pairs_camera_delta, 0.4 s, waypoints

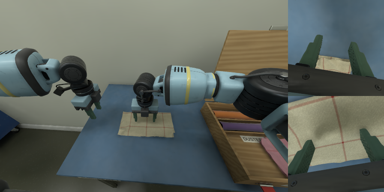R 5 116 485, 1 74 67, 100 2 -3, 80. L -222 72 442, 0 75 66, 8 -66 75, 46. Base. Head 5 42. Camera 449, 0 -74 -67

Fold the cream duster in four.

R: position x=+2 y=+19 z=+14 rotation rx=+0.0 ry=+0.4 rz=+0.3 | L: position x=+0 y=+0 z=+0 rotation rx=+0.0 ry=+0.0 rz=+0.2 | base forward=+0 left=+0 turn_left=+0.0 | head pan=-0.1 tilt=+0.0
